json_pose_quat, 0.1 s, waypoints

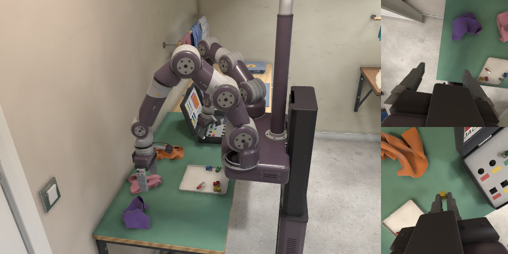R 333 -387 124, 23 -9 -97, -42 -91 -2, 15. L 391 267 291, 0 0 -100, 0 -100 0, 94. Base. Camera -45 1204 1040, 24 -85 -47, -97 -24 -6
{"right": {"position": [0.333, -0.387, 0.124], "rotation": [0.019, 0.968, -0.217, 0.122], "gripper": 0.015}, "left": {"position": [0.391, 0.267, 0.291], "rotation": [0.000, -1.000, 0.000, 0.001], "gripper": 0.094}, "base": [0.000, 0.000, 0.000]}

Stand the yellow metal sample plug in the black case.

{"right": {"position": [0.334, -0.404, 0.124], "rotation": [0.042, 0.945, -0.283, 0.157], "gripper": 0.009}, "left": {"position": [0.391, 0.268, 0.291]}, "base": [0.000, 0.001, 0.000]}
